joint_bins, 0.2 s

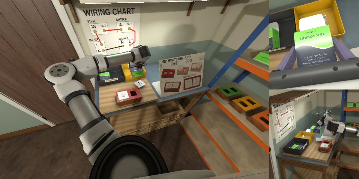R joints -42 106 88 108 114 78 -81, 840 -86 209, 64 10 -76, 17 -99 0, 85. Torso joints 660. Base. Camera 248 -9 601, 67 -8 -74, -12 -99 0

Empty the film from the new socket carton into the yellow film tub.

132 126 126 113 110 131 143 188 128 128 128 128
